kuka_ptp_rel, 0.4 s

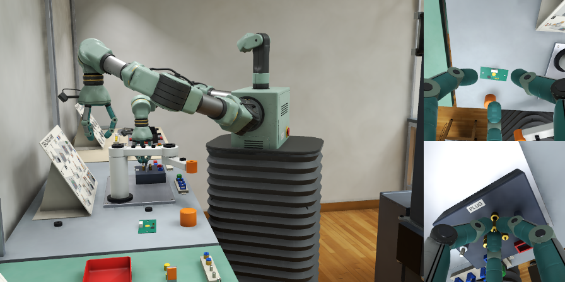R joints 97 14 -103 78 -110 97 -26, 556 -46 85, -1 0 -100, -52 -85 0, 6, tips 0 -11 146, 10 5 147, -9 5 147. L joints 138 69 -117 84 -132 142 -69, 419 520 297, 0 0 -100, 89 -45 0, 45, tips 0 30 147, 26 -15 146, -26 -15 146. Torso joints 334. Base. Camera -338 1688 522, 31 -93 -18, -95 -31 -1

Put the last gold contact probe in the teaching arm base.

R: PTP_REL {A1 -0.49, A2 0.58, A3 -0.03, A4 1.37, A5 -0.96, A6 -1.20, A7 0.99}
R: GRIP(0.0)
R: SET_thumb({thumb_x 0.0, thumb_y 4.6, thumb_z -2.7})
R: SET_index({index_x -5.6, index_y -4.8, index_z -4.1})
R: SET_middle({middle_x 6.2, middle_y -3.8, middle_z -3.2})
L: GRIP(45.3)
